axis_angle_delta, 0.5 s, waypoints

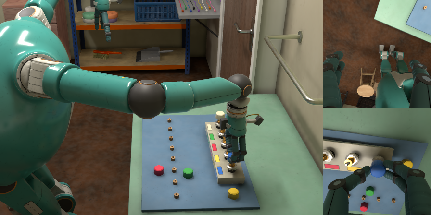R 567 -419 95, 1 0 -100, -13 -99 -1, 22, tips 0 -20 145, 12 19 146, -12 20 146. L 323 207 313, 0 0 -100, 0 -100 0, 126, tips 0 75 145, 12 -74 147, -12 -74 147. Base. Camera -6 -1393 880, 29 82 -49, 94 -33 0

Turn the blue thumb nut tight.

right position: 0.1 -0.3 0.0; rotation: 0.01 0.00 -1.00 59.8; gripper: 0.7; thumb: 0.0 2.5 -1.2; index: 0.0 -2.0 -0.8; middle: 0.0 -1.9 -0.8
left position: -0.1 0.0 0.0
base: -0.1 0.0 0.0
